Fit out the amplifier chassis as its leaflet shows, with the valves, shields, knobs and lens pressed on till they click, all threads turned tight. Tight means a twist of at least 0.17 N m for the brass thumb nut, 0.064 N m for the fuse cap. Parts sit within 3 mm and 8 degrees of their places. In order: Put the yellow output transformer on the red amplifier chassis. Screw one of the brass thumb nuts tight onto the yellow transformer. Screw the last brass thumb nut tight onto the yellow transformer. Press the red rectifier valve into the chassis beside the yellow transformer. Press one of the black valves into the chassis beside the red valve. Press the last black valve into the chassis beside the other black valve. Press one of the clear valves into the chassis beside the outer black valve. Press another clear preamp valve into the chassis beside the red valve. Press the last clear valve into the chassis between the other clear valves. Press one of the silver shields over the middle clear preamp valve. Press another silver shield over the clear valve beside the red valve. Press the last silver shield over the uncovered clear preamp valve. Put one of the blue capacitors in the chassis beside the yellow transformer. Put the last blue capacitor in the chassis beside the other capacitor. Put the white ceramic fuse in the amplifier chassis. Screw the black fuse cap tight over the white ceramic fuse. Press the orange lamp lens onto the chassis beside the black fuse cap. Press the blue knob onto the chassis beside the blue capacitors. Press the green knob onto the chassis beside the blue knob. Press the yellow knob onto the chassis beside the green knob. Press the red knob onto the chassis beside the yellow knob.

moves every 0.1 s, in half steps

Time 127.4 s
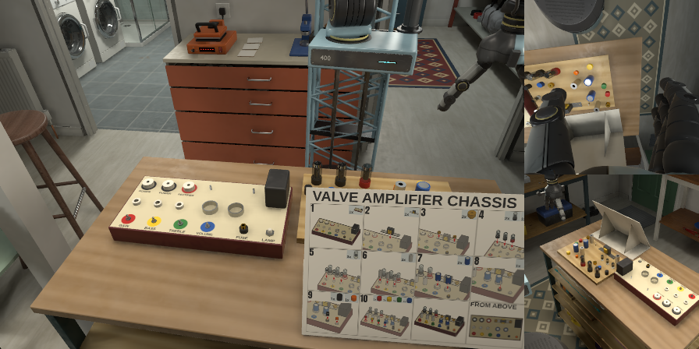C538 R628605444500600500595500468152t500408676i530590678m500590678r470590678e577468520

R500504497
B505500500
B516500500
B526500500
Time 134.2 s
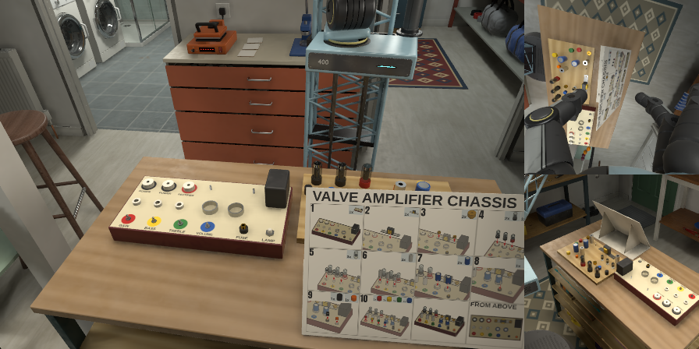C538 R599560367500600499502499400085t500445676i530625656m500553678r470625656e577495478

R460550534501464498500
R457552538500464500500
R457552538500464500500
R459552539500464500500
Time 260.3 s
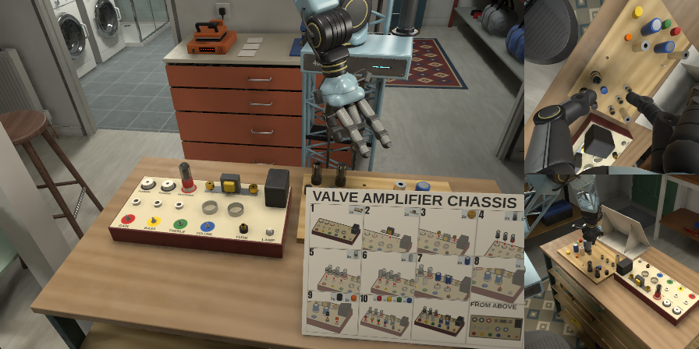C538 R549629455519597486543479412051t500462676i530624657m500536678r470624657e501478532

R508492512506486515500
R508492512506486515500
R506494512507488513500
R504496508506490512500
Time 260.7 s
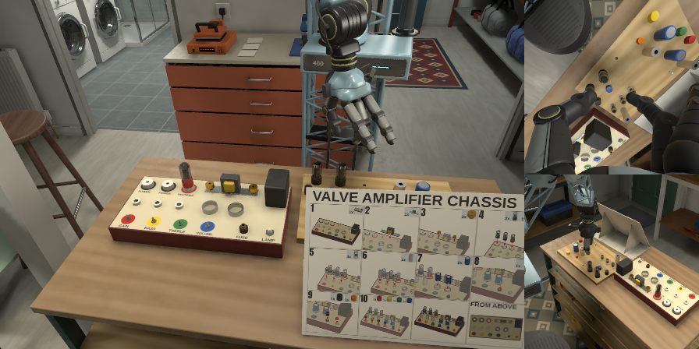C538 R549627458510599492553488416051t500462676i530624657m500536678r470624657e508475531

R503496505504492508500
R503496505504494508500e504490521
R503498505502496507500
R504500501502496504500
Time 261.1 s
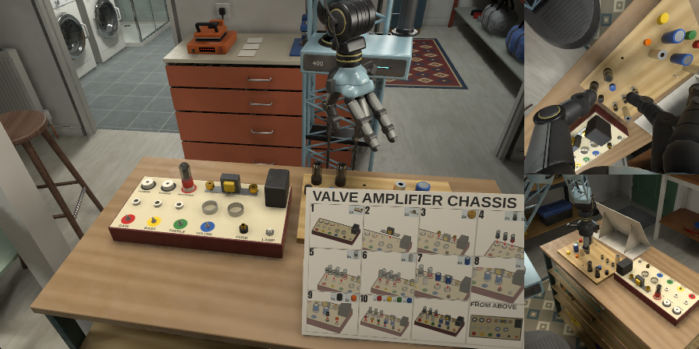C538 R549625460504600494558493419051t500462676i530624657m500536678r470624657e513472531

R503502500
R500502500502500501500
hold
hold
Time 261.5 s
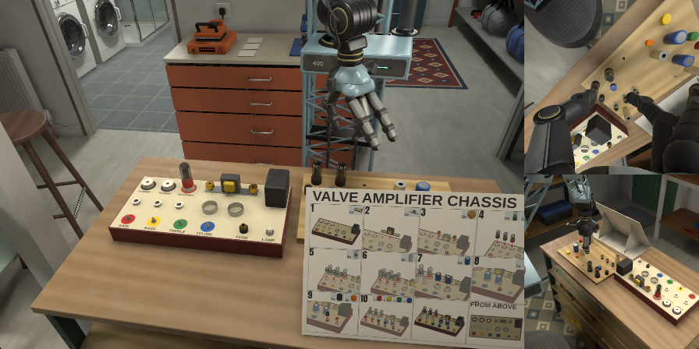C538 R549625460503600495559494419051t500462676i530624657m500536678r470624657e513472531

hold
hold
hold
R504506498
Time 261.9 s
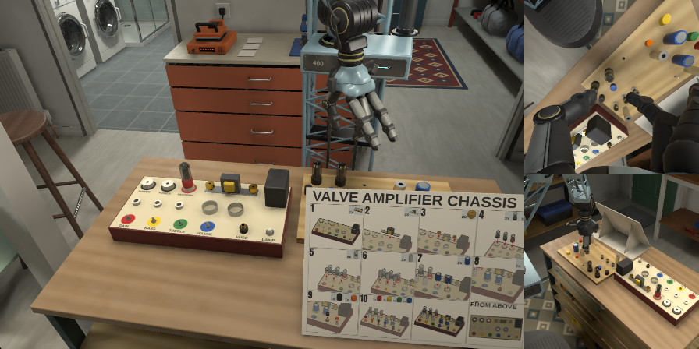C538 R550625460503600495559494419051t500462676i530624657m500536678r470624657e513472531

R502508497
hold
hold
hold
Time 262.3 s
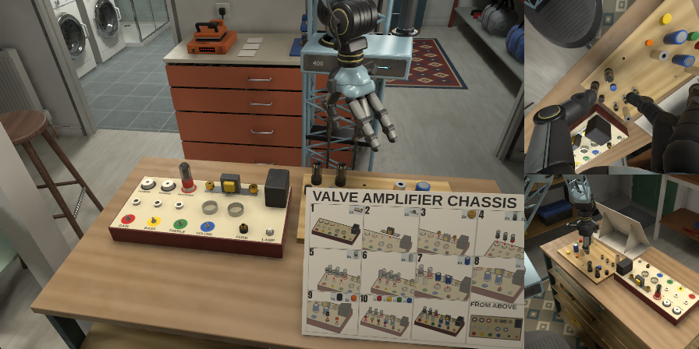C538 R549625460503600495559494419051t500462676i530624657m500536678r470624657e513472530

R504518498
R504536498
R501556498
R501566498
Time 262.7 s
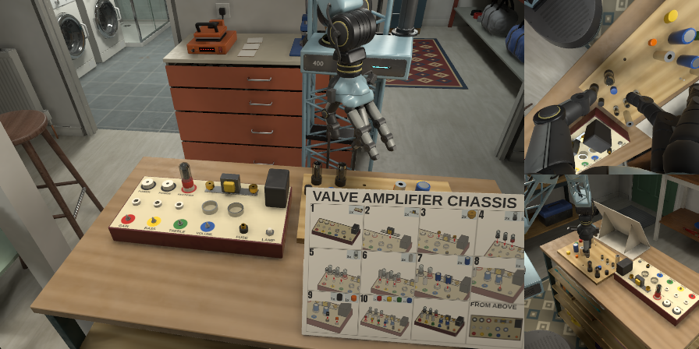C538 R549633460504600495558494419051t500462676i530624657m500536678r470624657e513475525

R503568500500498500500
R503562500
R503546500
R503530500
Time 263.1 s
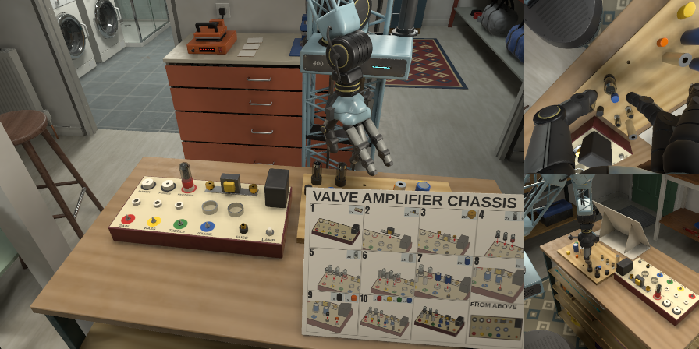C538 R550644460504600496559494420051t500462676i530624657m500536678r470624657e512480515

R503518500
hold
hold
R501504498
hold
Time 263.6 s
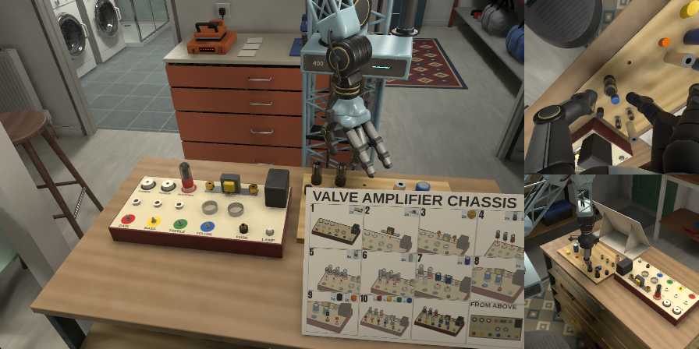C538 R550645460504600495559494420051t500462676i530624657m500536678r470624657e513481513

hold
hold
R501516498t500501500m500499500
R500532497502500501500t500505500m500495500e478516493
R501542496t500508500m500492500e480522484
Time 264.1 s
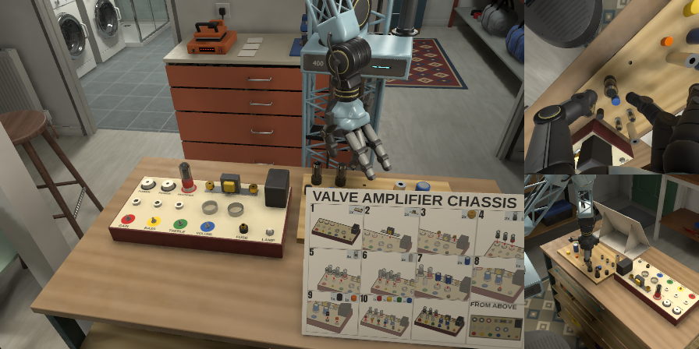C538 R549648460504600496559494420048t500463676i530624657m500535678r470624657e513483511

R500542497t500511500m500490500e484520485
R503536500t500511500m500489500e485516490
R503528500t500504500m500497500e484512498
R503518500499500502500t500508498i500497502m500488496r500499501e484506508
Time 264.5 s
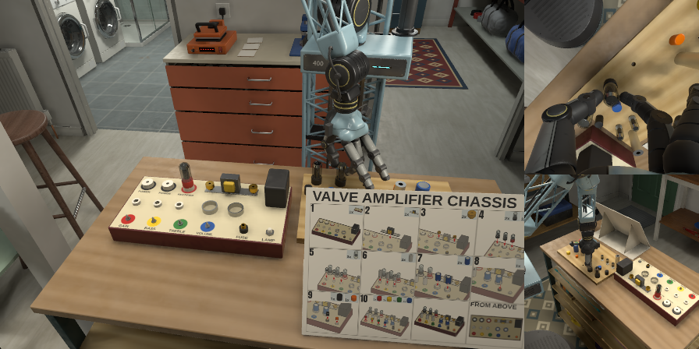C538 R549655459504600496559495420027t500474676i530624657m500524678r470624657e513487504

Rt500518493i500493506m500471488r500496504e483500515
Rt500529487i500492506m500457477r500492506
Rt500531486i500492506m500456476r500492507
Ri500492506m500457476r500492506
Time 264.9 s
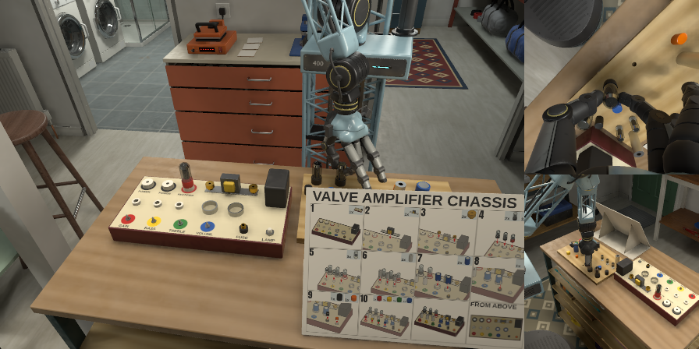C538 R549656459503600495559495419022t500476675i530616663m500521677r470617663e514487504

R501502498i500492505r500492506
R501490498t500530486i500492505r500492505
R501476498i500492505r500492505
R503458500i500492504r500492505
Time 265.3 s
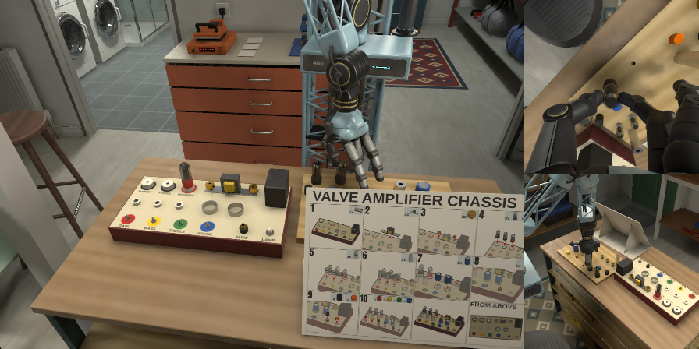C538 R549653459503600495559495420021t500476675i530606670m500521677r470607670e513485506

R503444500i500492504r500492504
R498424499i500493504
R487410500r500496502
R455420502i500495503r500495502e481456610
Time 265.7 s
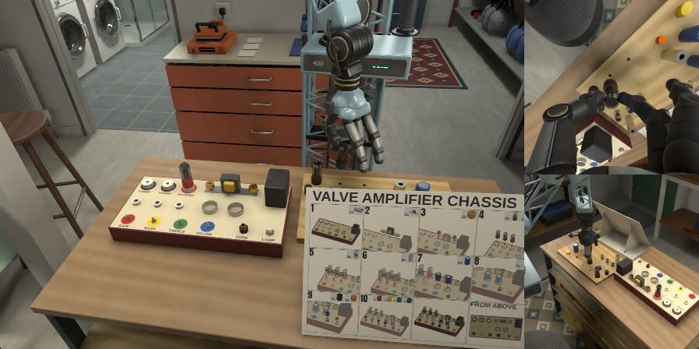C538 R548637460502600495559494420021t500476675i530598675m500521677r470599674e514476521

R421442506e490462599
R400466507e473482586
R391482505
R388492505
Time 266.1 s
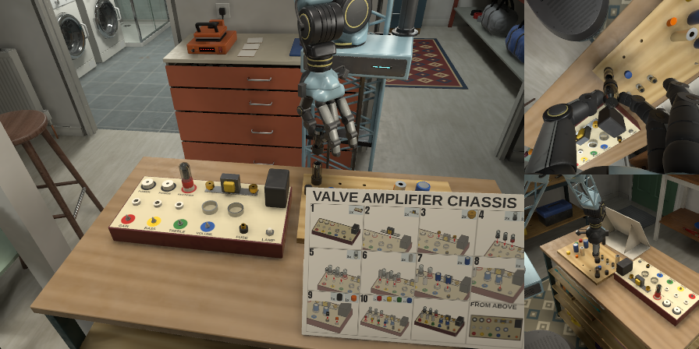C538 R528627461503600495559494420021t500476675i530595676m500521677r470595676e511471536

R387494507
R389492504
R389492504e437524557
R390492500e435528553
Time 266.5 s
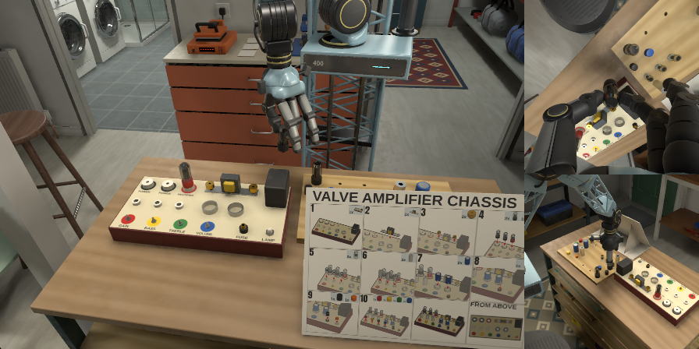C538 R504625463504600495559494420021t500476675i530595676m500521677r470595676e502474546

R388492495e440532547
R389492491e440534539
R391492490e440538534
R390490487e439540528
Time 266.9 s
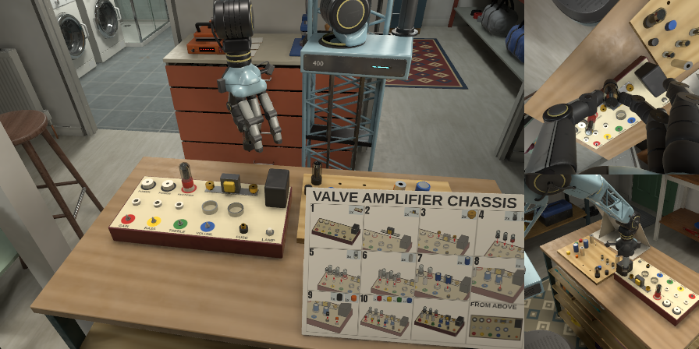C538 R480623462504600495559494420021t500476675i530595676m500521677r470595676e492480552

R391492482e441546522
R391490477e441550517
R392492475
R392492475
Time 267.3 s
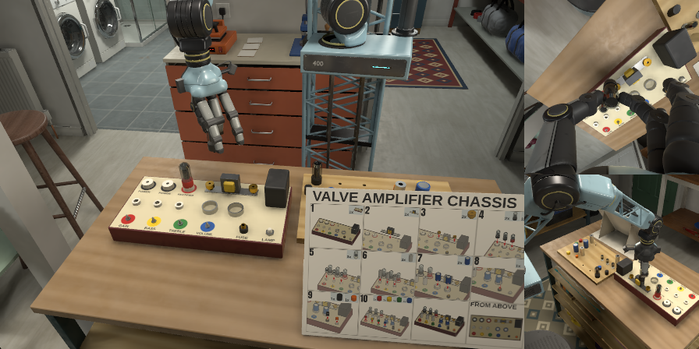C538 R457620458504600495559494420021t500476675i530595676m500521677r470595676e482488554

R393492474
R394494472
R397504472e440570488
R413536477e438578484
